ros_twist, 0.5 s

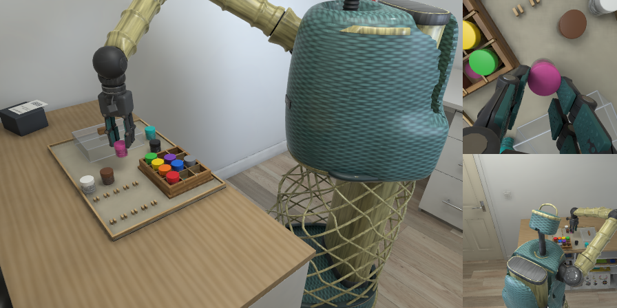R 718 61 112, 2 0 -100, 98 -22 2, 35. Base. Camera 494 992 623, -10 -84 -53, -99 11 2

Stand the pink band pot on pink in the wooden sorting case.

twist: {linear: {x: -0.202, y: -0.035, z: 0.009}, angular: {x: -0.01, y: 0.00, z: 0.03}}
gripper: {position: 0.026}
cmd_vel: {linear: {x: 0.000, y: 0.000}, angular: {z: 0.000}}
